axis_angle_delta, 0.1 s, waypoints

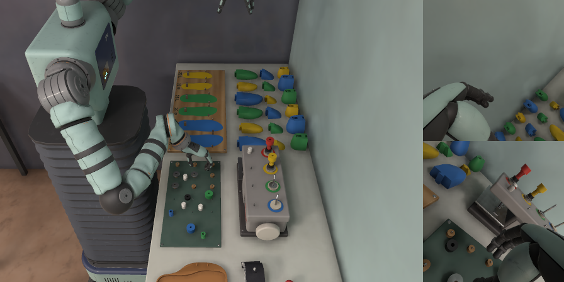R 357 -134 916, 0 -1 -100, 98 -17 1, 39, tips 13 13 105, 20 65 105, 5 65 105. L 470 144 1348, 0 0 -100, -100 0 0, 81, tips 13 10 103, 18 -89 104, 3 -90 105. Base. Camera 411 -997 1873, -1 72 -70, 100 1 0

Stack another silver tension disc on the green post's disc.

right position: -1.1 0.7 -1.6; rotation: 0.26 0.95 0.15 0.3; thumb: 0.0 0.1 0.0; index: 0.0 0.0 0.0; middle: 0.0 0.0 0.1
left position: 0.1 0.0 0.0
base: 0.0 0.0 0.0
